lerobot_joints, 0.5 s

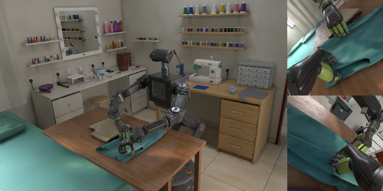R joints 71 7 -74 64 93 -63 -42, 516 98 804, 0 3 -100, -2 100 3, 0, tips 17 36 124, 24 51 126, 4 51 125, -12 47 122, -28 49 109. L joints 76 36 -77 44 118 -75 -79, 603 261 803, 1 -6 -100, -20 98 -6, 33, tips 15 -22 125, 21 -71 125, 4 -71 125, -12 -72 121, -28 -74 109. Torso joints 323. Base. Camera 1264 1335 1644, -57 -75 -34, -79 62 -5
{"right_j1.pos": 71.5, "right_j2.pos": 7.1, "right_j3.pos": -73.9, "right_j4.pos": 64.3, "right_j5.pos": 92.5, "right_j6.pos": -63.3, "right_j7.pos": -42.4, "right_grip.pos": 0, "right_thumb_x.pos": 16.9, "right_thumb_y.pos": 36.3, "right_thumb_z.pos": 124.5, "right_index_x.pos": 23.5, "right_index_y.pos": 51.3, "right_index_z.pos": 125.7, "right_middle_x.pos": 4.3, "right_middle_y.pos": 51.3, "right_middle_z.pos": 125.2, "right_ring_x.pos": -12.1, "right_ring_y.pos": 47.1, "right_ring_z.pos": 121.7, "right_little_x.pos": -28.0, "right_little_y.pos": 48.6, "right_little_z.pos": 109.2, "left_j1.pos": 76.1, "left_j2.pos": 36.2, "left_j3.pos": -76.6, "left_j4.pos": 43.6, "left_j5.pos": 118.5, "left_j6.pos": -74.9, "left_j7.pos": -79.3, "left_grip.pos": 35, "left_thumb_x.pos": 15.2, "left_thumb_y.pos": -22.4, "left_thumb_z.pos": 124.5, "left_index_x.pos": 20.9, "left_index_y.pos": -70.5, "left_index_z.pos": 125.1, "left_middle_x.pos": 4.3, "left_middle_y.pos": -71.1, "left_middle_z.pos": 125.4, "left_ring_x.pos": -12.2, "left_ring_y.pos": -71.9, "left_ring_z.pos": 121.4, "left_little_x.pos": -27.7, "left_little_y.pos": -73.5, "left_little_z.pos": 108.9, "t1.pos": 322.9, "forward.pos": 0.0, "left.pos": 0.0, "turn_left.pos": 0.0}

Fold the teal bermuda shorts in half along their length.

{"right_j1.pos": 71.5, "right_j2.pos": 7.1, "right_j3.pos": -73.9, "right_j4.pos": 64.3, "right_j5.pos": 92.5, "right_j6.pos": -63.2, "right_j7.pos": -42.4, "right_grip.pos": 0, "right_thumb_x.pos": 19.0, "right_thumb_y.pos": 65.6, "right_thumb_z.pos": 110.9, "right_index_x.pos": 19.3, "right_index_y.pos": 35.1, "right_index_z.pos": 118.2, "right_middle_x.pos": 4.7, "right_middle_y.pos": 43.2, "right_middle_z.pos": 120.8, "right_ring_x.pos": -12.0, "right_ring_y.pos": 46.8, "right_ring_z.pos": 121.6, "right_little_x.pos": -27.9, "right_little_y.pos": 48.5, "right_little_z.pos": 109.2, "left_j1.pos": 75.9, "left_j2.pos": 35.8, "left_j3.pos": -76.6, "left_j4.pos": 43.8, "left_j5.pos": 118.3, "left_j6.pos": -74.4, "left_j7.pos": -79.0, "left_grip.pos": 35, "left_thumb_x.pos": 15.2, "left_thumb_y.pos": -22.7, "left_thumb_z.pos": 124.3, "left_index_x.pos": 21.2, "left_index_y.pos": -70.8, "left_index_z.pos": 125.5, "left_middle_x.pos": 4.3, "left_middle_y.pos": -71.2, "left_middle_z.pos": 125.4, "left_ring_x.pos": -12.1, "left_ring_y.pos": -71.9, "left_ring_z.pos": 121.4, "left_little_x.pos": -27.6, "left_little_y.pos": -73.6, "left_little_z.pos": 108.9, "t1.pos": 322.9, "forward.pos": 0.1, "left.pos": -0.1, "turn_left.pos": 0.0}
